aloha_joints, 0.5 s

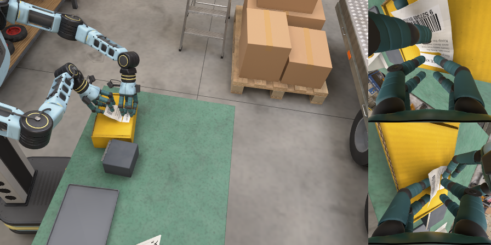R joints 71 16 -97 104 34 -88 96, 478 3 116, 57 -6 -82, 82 -3 58, 15, tips 19 -3 131, 19 28 130, -19 29 131, -19 -5 130. L joints 62 14 -67 57 87 -70 -71, 567 -5 103, -3 -54 -84, 22 82 -53, 14, tips 19 15 131, 19 -16 131, -19 -16 131, -19 15 131. Torso joints 799. Base. Camera 720 -877 1135, 6 62 -78, 100 -3 6
[1.082, 0.248, -1.166, 0.987, 1.522, -1.216, -1.247, 0.13, 0.019, 0.015, 0.131, 0.019, -0.016, 0.131, -0.019, -0.016, 0.131, -0.019, 0.015, 0.131, 1.231, 0.281, -1.690, 1.819, 0.586, -1.536, 1.674, 0.13, 0.019, -0.003, 0.131, 0.019, 0.028, 0.130, -0.019, 0.029, 0.131, -0.019, -0.005, 0.130, 0.799, 0.000, 0.000, 0.000]

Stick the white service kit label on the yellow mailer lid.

[1.073, 0.245, -1.168, 0.976, 1.518, -1.202, -1.263, 0.28, 0.018, 0.032, 0.134, 0.019, -0.016, 0.131, -0.019, -0.016, 0.131, -0.019, 0.015, 0.131, 1.206, 0.284, -1.700, 1.965, 0.562, -1.652, 1.758, 0.13, 0.019, -0.002, 0.130, 0.019, 0.029, 0.130, -0.019, 0.030, 0.131, -0.019, -0.004, 0.130, 0.799, 0.000, 0.000, 0.000]
